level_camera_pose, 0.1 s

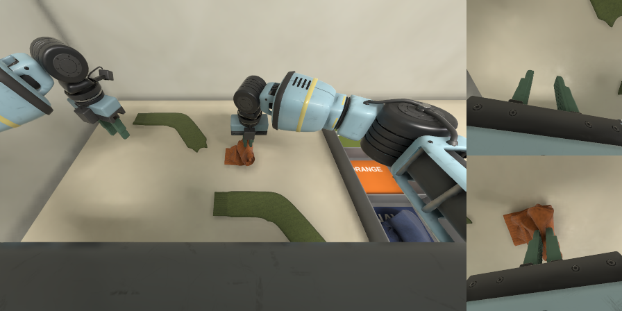R 52 466 394, 4 100 7, 100 -4 -3, 8. L -344 372 357, 1 100 1, 94 -1 -33, 36. Base. Head 0 54. Camera 1346, 0 81 59, 100 0 0
R513616349504600507600496497008 L414593339501600501594499467036 B500500500 E500500

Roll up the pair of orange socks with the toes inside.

R513616348505600508600495498004
